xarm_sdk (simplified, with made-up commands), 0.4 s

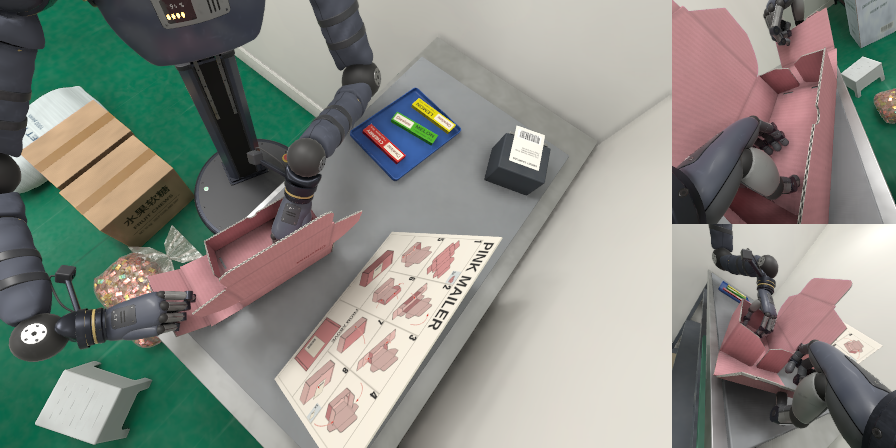R 533 -242 913, 9 51 -86, 16 84 52, 16, tips 16 24 105, 18 67 105, 6 44 71, -10 40 63, -21 39 57. L 474 0 876, 1 0 -100, -72 69 0, 47, tips 15 -16 125, 21 -78 126, 4 -77 125, -13 -78 121, -28 -80 109. Camera 716 -47 1617, -28 21 -94, 44 90 7
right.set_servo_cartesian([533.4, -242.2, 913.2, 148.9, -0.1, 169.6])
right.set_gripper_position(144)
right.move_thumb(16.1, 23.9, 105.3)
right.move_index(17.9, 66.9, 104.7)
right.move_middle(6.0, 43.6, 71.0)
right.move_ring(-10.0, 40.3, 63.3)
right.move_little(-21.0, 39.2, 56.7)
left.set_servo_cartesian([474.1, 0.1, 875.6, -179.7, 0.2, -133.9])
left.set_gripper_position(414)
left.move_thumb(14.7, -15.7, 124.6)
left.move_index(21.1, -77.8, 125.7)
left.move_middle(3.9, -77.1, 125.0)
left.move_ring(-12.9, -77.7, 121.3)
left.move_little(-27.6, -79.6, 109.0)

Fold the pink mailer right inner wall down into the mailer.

right.set_servo_cartesian([534.5, -247.4, 906.9, 151.2, -0.2, 169.6])
right.set_gripper_position(110)
right.move_thumb(17.2, 26.9, 105.0)
right.move_index(17.7, 67.7, 105.9)
right.move_middle(6.0, 43.7, 65.9)
right.move_ring(-10.0, 40.4, 59.5)
right.move_little(-20.7, 39.9, 53.0)
left.set_servo_cartesian([473.5, 1.5, 860.1, -180.1, 0.1, -133.8])
left.set_gripper_position(284)
left.move_thumb(17.6, -24.4, 124.3)
left.move_index(21.1, -76.9, 125.8)
left.move_middle(3.3, -77.7, 125.3)
left.move_little(-27.4, -79.6, 109.0)
